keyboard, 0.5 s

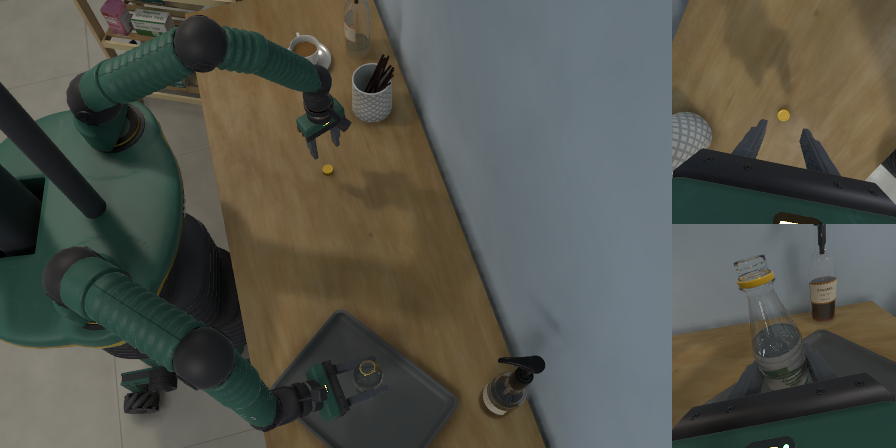R 5 1317 265, 85 41 34, 37 1 -93, 57. L -108 1297 844, 0 100 0, -83 0 -56, 55. Camera 2172, -5 90 43, 100 6 0

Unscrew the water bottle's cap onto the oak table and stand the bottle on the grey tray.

R> f11 s1 x4
